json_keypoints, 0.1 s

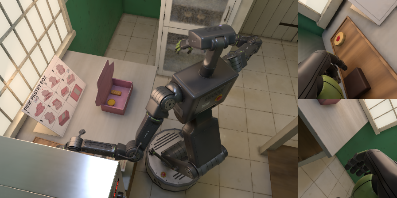R 422 -240 973, 24 -13 -96, 50 86 1, 60, tips 15 9 124, 21 84 125, 4 84 125, -13 85 122, -27 87 109. L 191 753 829, -16 18 -97, -75 -66 0, 48, tips 15 -4 124, 15 -90 126, 6 -44 74, -10 -41 66, -22 -39 60. Base. Camera -402 626 2075, 46 -33 -83, -53 -84 4
{"right": {"points": [392.7, -224.2, 1087.9, 401.6, -274.5, 972.2, 441.9, -205.4, 972.9], "thumb": [15.1, 9.3, 124.1], "index": [21.2, 84.0, 125.1], "middle": [4.1, 84.5, 125.1], "ring": [-12.6, 85.4, 121.9], "little": [-27.4, 86.7, 109.2]}, "left": {"points": [210.2, 731.5, 945.2, 165.2, 730.4, 828.9, 215.9, 775.3, 828.6], "thumb": [15.0, -4.1, 124.4], "index": [14.8, -90.0, 125.5], "middle": [6.4, -43.6, 73.8], "ring": [-10.2, -40.5, 66.0], "little": [-21.7, -38.9, 59.7]}, "base": [0.0, 0.0, 0.000]}

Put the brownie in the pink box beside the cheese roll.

{"right": {"points": [392.7, -224.3, 1087.9, 401.5, -274.8, 972.2, 441.9, -205.4, 972.8], "thumb": [15.2, 8.9, 124.1], "index": [21.2, 84.3, 125.1], "middle": [4.0, 84.8, 124.9], "ring": [-12.7, 85.2, 121.9], "little": [-27.5, 86.5, 109.0]}, "left": {"points": [209.3, 730.5, 933.0, 164.4, 729.6, 816.7, 215.0, 774.4, 816.5], "thumb": [15.1, -4.3, 124.4], "index": [15.6, -90.0, 125.6], "middle": [6.4, -43.6, 73.9], "little": [-21.4, -38.9, 59.8]}, "base": [0.1, 0.2, -0.001]}
